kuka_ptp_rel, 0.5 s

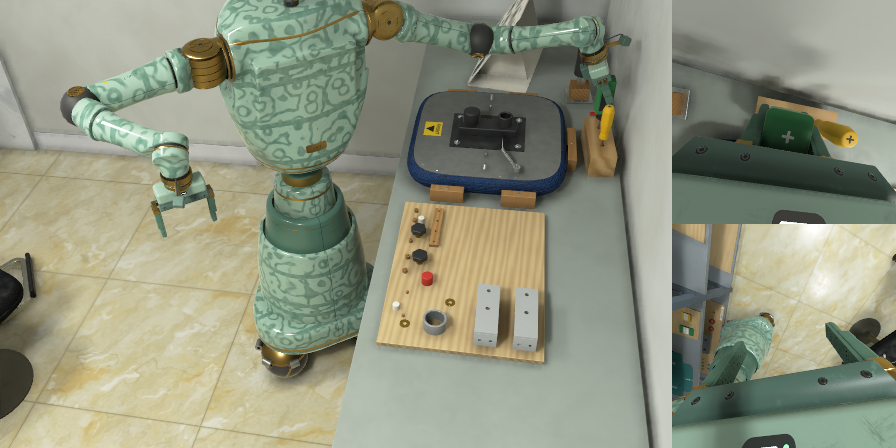R joints 94 87 -90 123 122 -106 69, 359 -406 202, -1 0 -100, 0 -100 0, 110. L joints 15 63 30 63 70 -101 48, 359 794 181, 23 35 -91, 84 -54 0, 42. Torso joints 330. Base. Camera 1763 -575 1367, -70 27 -66, 40 91 -6

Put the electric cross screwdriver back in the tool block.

L: PTP_REL {A1 0.11, A2 -0.28, A3 -0.47, A4 -0.56, A5 -0.54, A6 1.06, A7 -0.54}
L: GRIP(1.4)
